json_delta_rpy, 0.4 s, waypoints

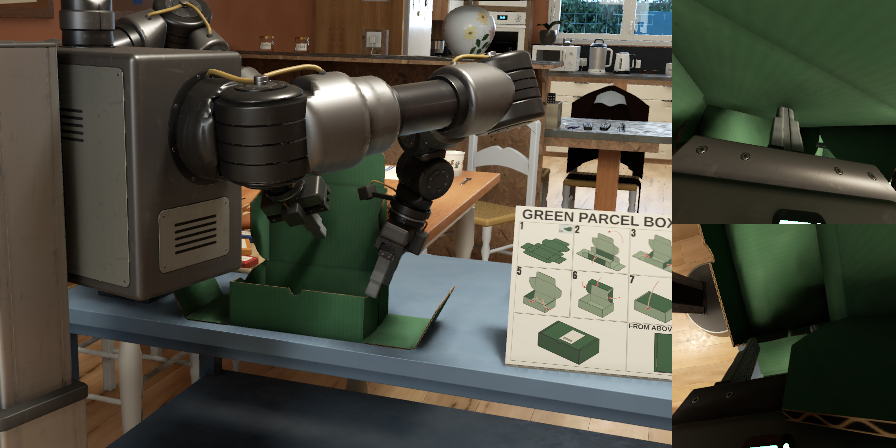R 558 -119 885, -10 32 -94, 96 28 -1, 72. L 583 28 949, 70 -3 -71, 26 -92 30, 0. Base. Camera -698 -875 1314, 81 55 -22, 56 -83 2

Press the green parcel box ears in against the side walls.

{"right": {"position": {"x": -3.5, "y": -0.7, "z": -14.9}, "rotation": {"roll": -0.8, "pitch": 0.6, "yaw": 0.1}}, "left": {"position": {"x": 43.9, "y": 10.6, "z": -16.4}, "rotation": {"roll": -0.3, "pitch": -1.1, "yaw": 0.5}}}
